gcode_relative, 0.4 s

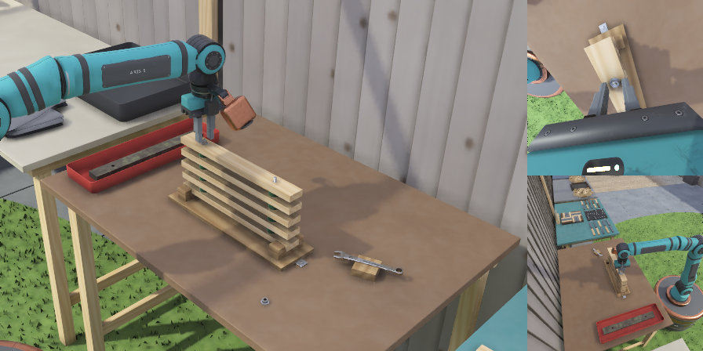R 694 -253 214, 0 1 -100, 93 -36 0, 24. Camera -587 -1222 1052, 73 45 -51, 54 -84 3

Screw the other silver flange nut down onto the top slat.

G91 G1 X-41.2 Y-59.3 Z9.6 A-0.3 B0.0 C21.3 S24.5
